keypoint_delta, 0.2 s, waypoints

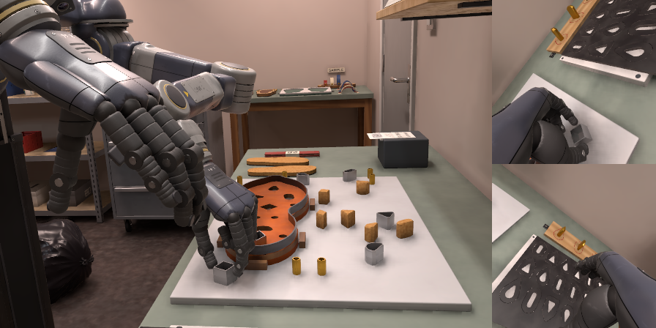R -105 117 365, 0 100 0, 98 0 -20, 96, tips 15 -12 123, 21 106 124, 4 106 125, -13 107 122, -28 104 102. L -46 293 604, 0 100 0, -81 0 58, 17, tips 16 -24 124, 15 -69 125, 7 -43 74, -10 -40 66, -21 -39 59. Base. Camera 331, -1 24 97, 100 6 0

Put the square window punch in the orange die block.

R500500500 L500501500504501497496501502t500497500i500504500m500499499r500500500l500500500 B500500500
